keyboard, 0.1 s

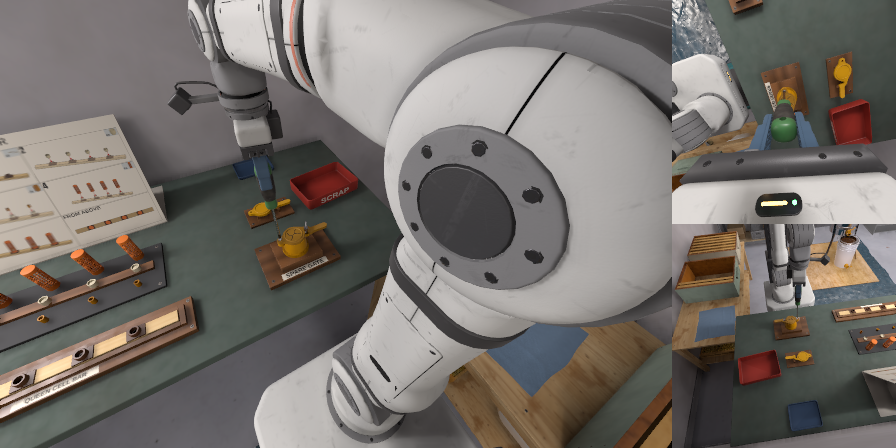R -134 293 391, 0 100 -1, -32 1 95, 31. Camera 562, 0 73 68, 100 0 0

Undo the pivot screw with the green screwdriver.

> f2 s1 x31
